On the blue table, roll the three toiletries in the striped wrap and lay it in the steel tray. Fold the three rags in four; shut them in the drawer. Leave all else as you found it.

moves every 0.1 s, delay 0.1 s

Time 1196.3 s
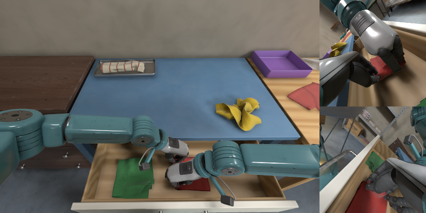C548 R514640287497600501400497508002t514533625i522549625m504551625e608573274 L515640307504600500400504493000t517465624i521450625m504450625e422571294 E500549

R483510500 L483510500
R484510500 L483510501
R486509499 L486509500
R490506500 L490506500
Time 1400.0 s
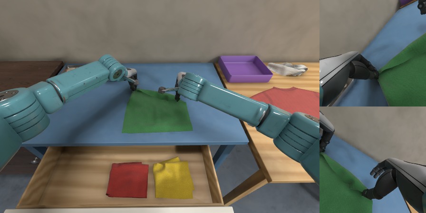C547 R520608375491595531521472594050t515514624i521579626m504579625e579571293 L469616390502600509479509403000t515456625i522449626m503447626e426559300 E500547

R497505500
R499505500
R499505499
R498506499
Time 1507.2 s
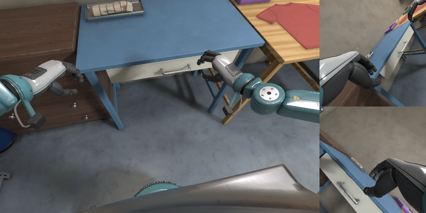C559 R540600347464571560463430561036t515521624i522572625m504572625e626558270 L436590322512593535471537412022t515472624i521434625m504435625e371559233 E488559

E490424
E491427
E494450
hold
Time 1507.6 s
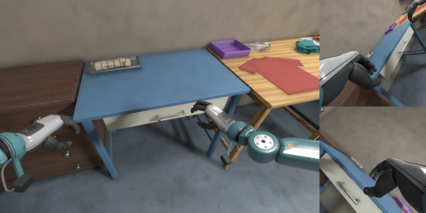C542 R535605345462571559461430560036t515521624i522572625m504572625e624564270 L433595316511593536474537411022t515472624i521434625m504435625e371564224 E486542

hold
hold
hold
hold
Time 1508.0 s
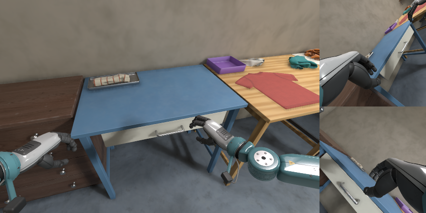C539 R535606344461571558461430559036t515521624i522572625m504572625e624565271 L432596315511593536475537411022t515472624i521434625m504435625e371565223 E486539

hold
hold
hold
hold
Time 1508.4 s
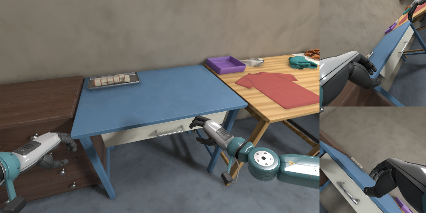C539 R535606344461571558461430559036t515521624i522572625m504572625e624565271 L432596315511593536475537411022t515472624i521434625m504435625e371565223 E486539

hold
hold
hold
hold
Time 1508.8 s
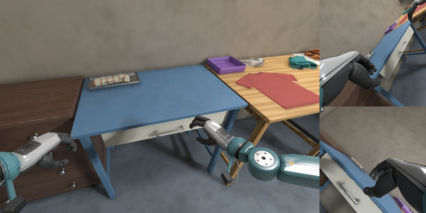C539 R535606344461571558461430559036t515521624i522572625m504572625e624565271 L432596315511593536475537411022t515472624i521434625m504435625e371565223 E486539

done
